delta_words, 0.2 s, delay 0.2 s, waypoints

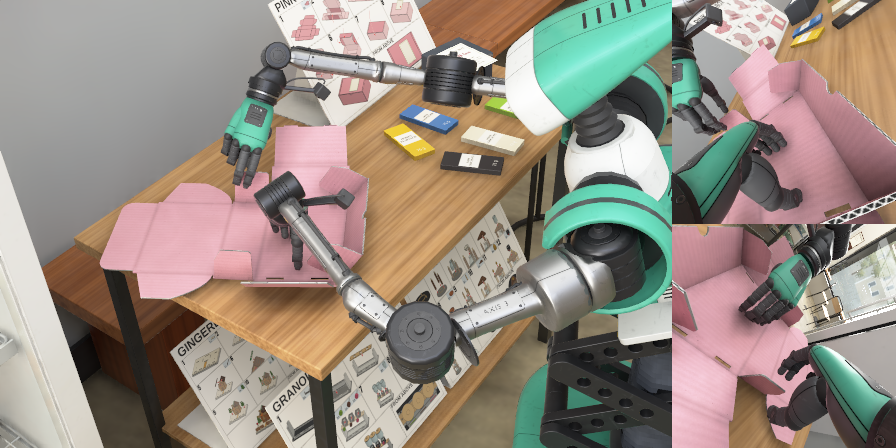R -229 966 1399, -35 94 5, -15 0 -99, 46, tips 15 15 125, 24 75 126, 6 75 125, -10 40 66, -22 39 60. L -128 1024 1238, -2 100 0, 1 0 -100, 64, tips 14 -6 124, 21 -86 125, 4 -85 125, -12 -86 121, -28 -88 109. Base. Camera 1040, -4 62 79, 100 6 0

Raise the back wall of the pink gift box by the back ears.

R left 2 down 17 cw 1 close 11t500507500i500495500m500496500r500500500l501500500 L left 2 down 22 near 3 tipright 1 close 4t501495501i500501500m500500501r500500500l500500500 B500500500
